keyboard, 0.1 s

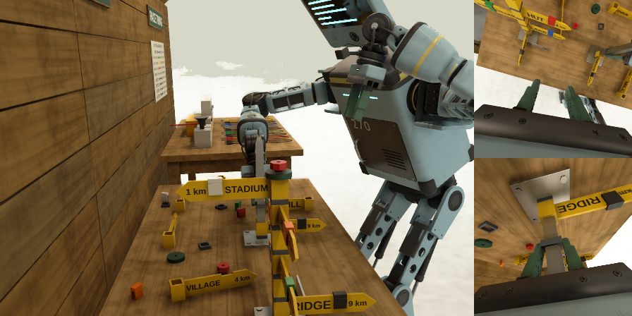R 59 475 1361, 4 80 -59, 100 -1 5, 35. L 286 156 1082, -29 96 -3, -12 -1 99, 47. Base. Camera 610, -1 23 97, 100 4 0

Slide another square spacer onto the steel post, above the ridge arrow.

R> f10 x6
